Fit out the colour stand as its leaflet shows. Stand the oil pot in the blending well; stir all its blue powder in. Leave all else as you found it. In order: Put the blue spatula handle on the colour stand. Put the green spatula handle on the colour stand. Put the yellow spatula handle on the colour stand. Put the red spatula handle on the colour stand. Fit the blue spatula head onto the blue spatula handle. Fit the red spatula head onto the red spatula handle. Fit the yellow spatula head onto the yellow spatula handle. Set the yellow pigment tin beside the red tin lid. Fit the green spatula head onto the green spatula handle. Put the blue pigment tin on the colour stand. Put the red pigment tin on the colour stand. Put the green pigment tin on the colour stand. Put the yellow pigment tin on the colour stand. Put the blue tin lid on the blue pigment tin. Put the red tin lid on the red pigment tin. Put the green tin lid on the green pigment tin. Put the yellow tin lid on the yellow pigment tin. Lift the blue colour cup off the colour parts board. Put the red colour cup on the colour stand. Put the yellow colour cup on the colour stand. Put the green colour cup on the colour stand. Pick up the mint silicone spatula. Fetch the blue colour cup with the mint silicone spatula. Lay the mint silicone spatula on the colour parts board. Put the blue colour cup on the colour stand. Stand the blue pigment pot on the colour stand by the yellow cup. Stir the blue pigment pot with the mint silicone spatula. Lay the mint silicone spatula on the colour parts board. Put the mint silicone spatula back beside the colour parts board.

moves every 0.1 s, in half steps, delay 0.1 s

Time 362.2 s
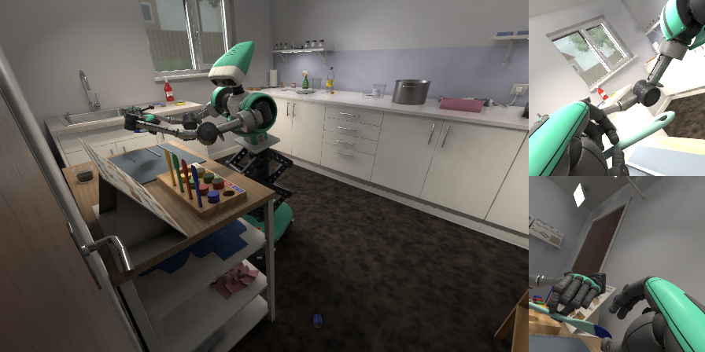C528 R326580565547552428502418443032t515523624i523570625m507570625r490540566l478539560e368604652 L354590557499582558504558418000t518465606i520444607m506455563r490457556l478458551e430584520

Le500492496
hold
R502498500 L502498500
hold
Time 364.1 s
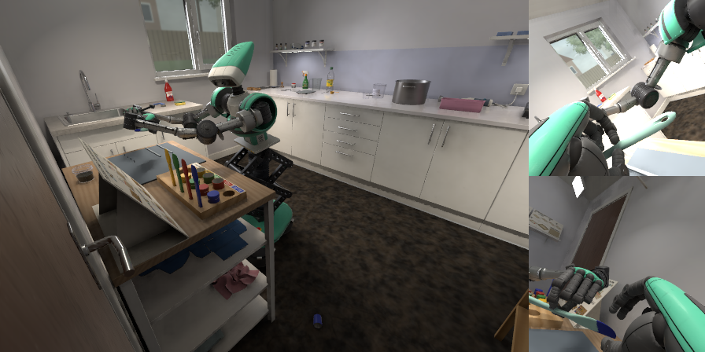C528 R329581562544559432501424435028t515526624i523569625m506569625r490540566l479539559e368602655 L354589557500582558503558418000t518465606i520444607m506455563r490457556l478458551e430583520

R520514475512504501500t500510498i500495499m500495499r500501498l500500498
R517516477t500501500i501500500m501500500r501500500l500500499
R513516483t500507498i500497499m500497499r500500499l500500499
R509512487500500500500t500495501i500501501m500502501r500500501l500500501
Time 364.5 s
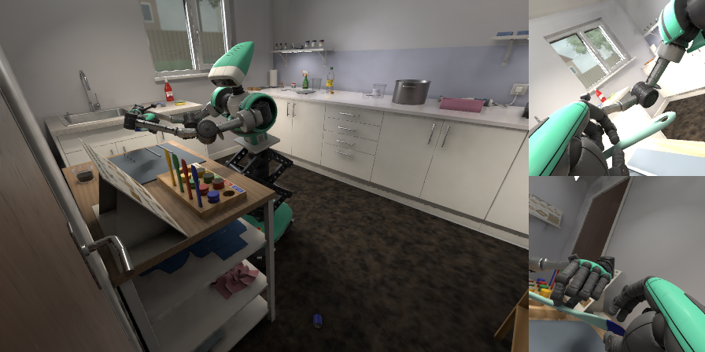C528 R332584558543563435500428431022t515530623i524567625m506567624r490540565l479539558e368604655 L354590557500582558503558419000t518465606i520444607m506455563r490457556l478458551e430583520

R505508492
Rr500500501
R502502498
hold
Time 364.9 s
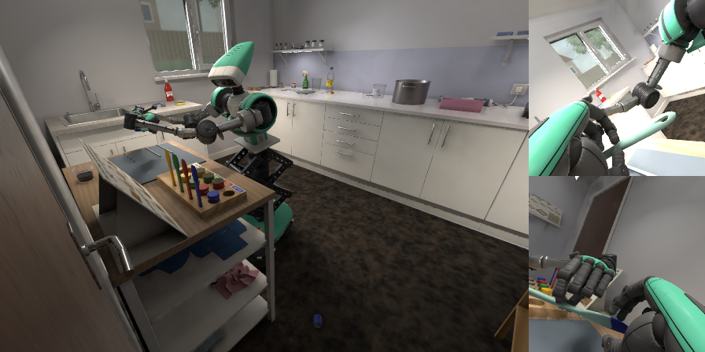C528 R333586557543563435500428431026t515526624i523568625m506568625r490540566l478539559e368604654 L354589557500582558503558418000t518465606i520444607m506455563r490457556l478458551e430583520

hold
hold
R496498500t500505500i500495500m500495500
R494496500
Ri500495500m500495500
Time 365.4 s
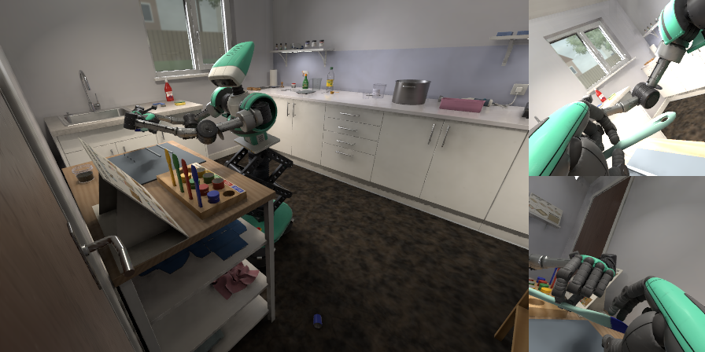C528 R333586557543563435500428431020t515529624i523564626m506564625r490540566l478539559e368604654 L354589557500582558503558418000t518465606i520444607m506455563r490457556l478458551e430583520

Rt500504500i500494500m500495500
Ri500495500m500495500
Rt500503500i500494500m500495500
Rt500504500i500494500m500495500
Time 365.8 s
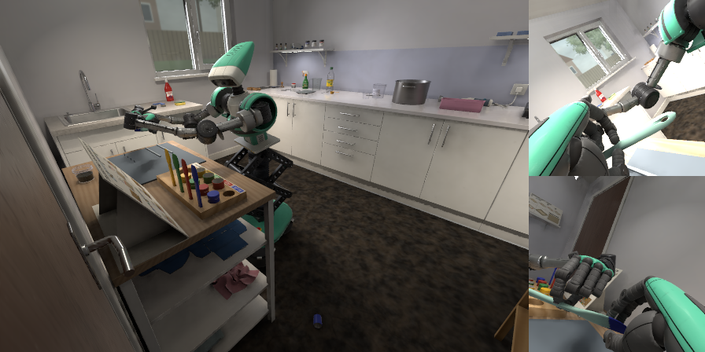C528 R332585557543563435500428431010t516533624i524558626m506559625r490540566l478539559e368604654 L354589557500582558503558418000t518465606i520444607m506455563r490457556l478458551e430583520

Ri500494500m500495500
Rt499504500i500494500m500495500
Rt499504500m500495499
Rt500504500i500498499m500496500
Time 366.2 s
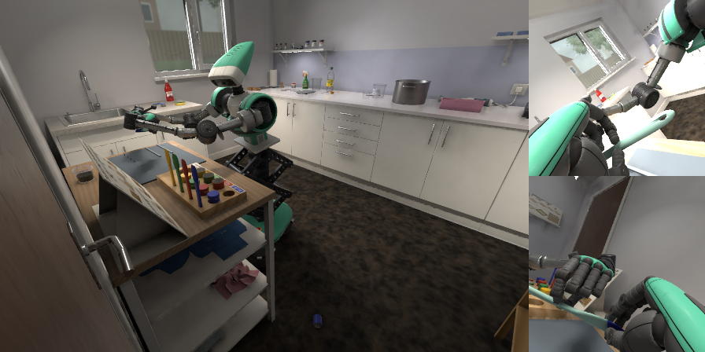C528 R332585557543563435500428431001t515537625i524553627m506553625r490540566l478539559e368604654 L354589557500582558503558418000t518465606i520444607m506455563r490457556l478458551e430583520

Rt501505498i499494498m500498499
Rt502516494i497490496m499494496r500500497l501500498
Rt503525488i496485493m499489493
Rt503527487i496485493m499489493r500500497l501500497
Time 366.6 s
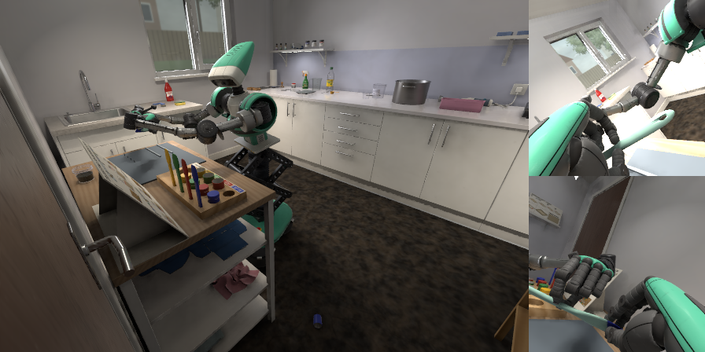C528 R332585557543563435500428431000t515538624i524552626m506551624r490540564l479539558e368604654 L354589557500582558503558418000t518465606i520444607m506455563r490457556l478458551e430583520

Ri496484493m499489494r500500497l501500497 Lt502492496i500507496
Rt503526488r500500497
Rr500500497l500500498
Rr500500497l500500498
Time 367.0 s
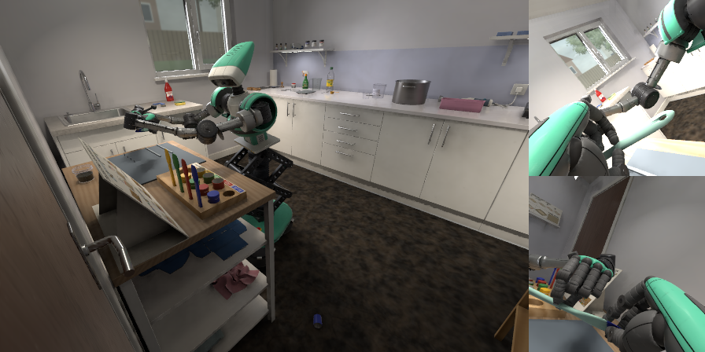C528 R332585557543563435500428431000t516538624i526550626m502549624r490540561l479539555e368604654 L354589557500582558503558418000t518465606i519444608m506455563r490457556l478458551e430583520

hold
Ri493485493r500501497l500501498
hold
hold
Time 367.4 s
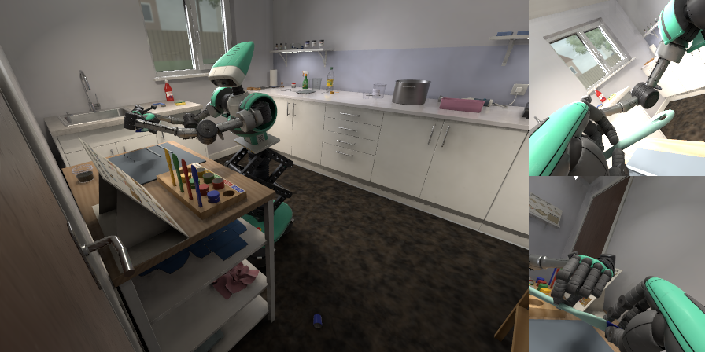C528 R332585557543563435500428431000t515538624i524551626m502550624r490541558l479540553e368604654 L354589557500582558503558418000t518465606i519444607m506455563r490457556l478458551e430583520

Rt503527488m503490494r499501499l500501499 Lt501496498i501504498
Lt500499500i500501500
Lt500501500i500499500
Rt502527488i496483493m503489494r500501499l500501499 Lt500502500i500498500
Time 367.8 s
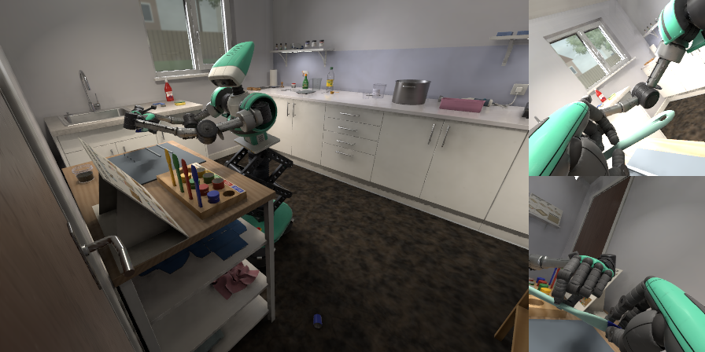C528 R332585557543563435500428431000t515538624i523551626m502550624r490541557l478541552e368604654 L354589557500582558503558418001t518466607i519443608m506455563r490457556l478458551e430583520

Lt500503500i499497499
Lt500504501i499497500
Ri498484493m499492496r500501499 Lt500506500i499493500m500501504r500501504l501502503
Lt500504500m500501506l500501503
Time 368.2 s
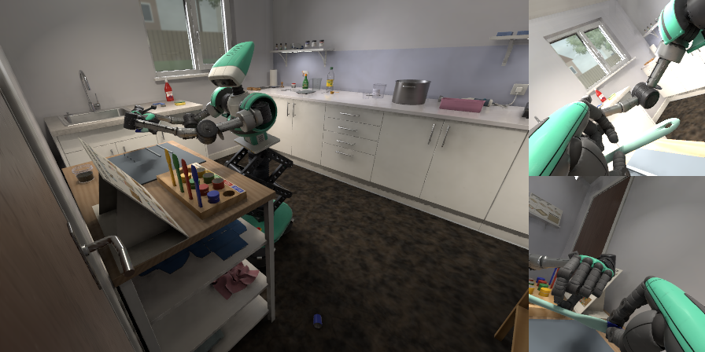C528 R332585557543563435500428431000t514538624i521550625m507550624r490542556l478542551e368604654 L354589557500582558503558418008t518470607i518439607m506455564r490457556l478458551e430583520

Lr500502507l500501503
Ri497489495m498489494 Li500498500m500500506l501501506
Rt505528487m498487492 Lm500500505r500500504
Lm500501505r500500502l501501504
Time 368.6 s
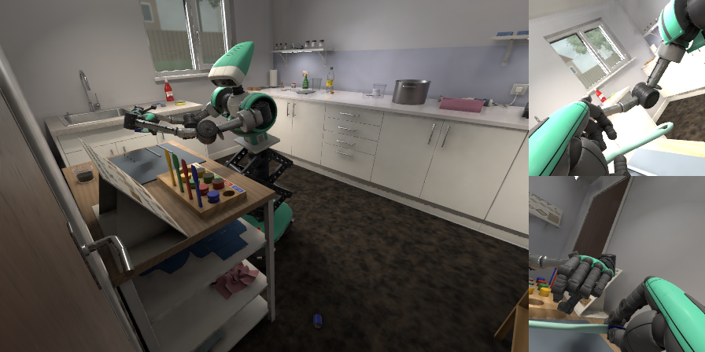C528 R332585557543563435500428431000t512539624i521549625m504552625r490543555l478542551e368604654 L354589557500582558503558418012t518472607i518435607m506456571r490459563l478460558e430583520

Lr500500502
Rt506526488i499485493m501487493 Ll500501501
L502498500t499500500i499499500
L502494498r500501501
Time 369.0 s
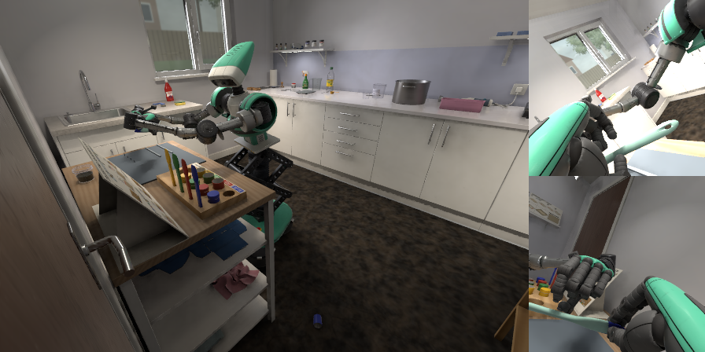C528 R332585557543563435500428431000t513539624i518550625m508551624r490543555l478542551e368604654 L354589557500582558503558418012t518472607i518434608m506457574r490459565l478461559e430583520

Ri502486494m498491495 L504486494i500499500
L505478488r500500501
L509470483
Rt503528487i494490495m496488493 L511464479
